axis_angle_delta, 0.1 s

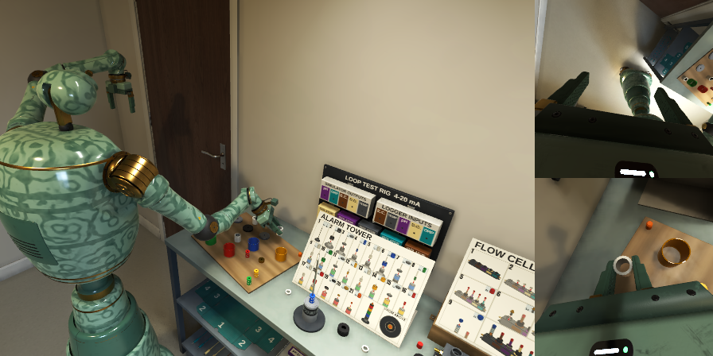R 529 -519 84, 19 -64 -74, -96 -29 0, 27. L 518 287 507, 0 0 -100, 0 -100 0, 110. Base. Camera -561 -900 943, 82 34 -46, 40 -91 4

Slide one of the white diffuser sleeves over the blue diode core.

right position: -2.9 -2.3 3.7; rotation: -0.46 0.63 -0.62 0.4; gripper: 2.5
left position: 0.0 0.0 0.0
base: 0.0 0.0 0.0
